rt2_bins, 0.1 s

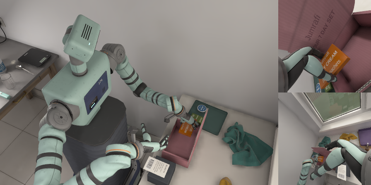R 435 -132 486, -26 91 -31, 90 12 -42, 81, tips 13 -10 103, 18 89 104, 3 90 105. L 497 205 113, 1 25 -97, -100 0 -1, 67, tips 13 0 105, 18 -81 107, 4 -78 105. Base. Camera 614 -583 1251, -31 59 -75, 90 44 -3

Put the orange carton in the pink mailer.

0 128 128 128 128 128 128 0 128 128 128 128 128 128 128 128 128 128 120 126 128 128 128 91 128 128 128 128 128 128 128 128 128 128 128 128
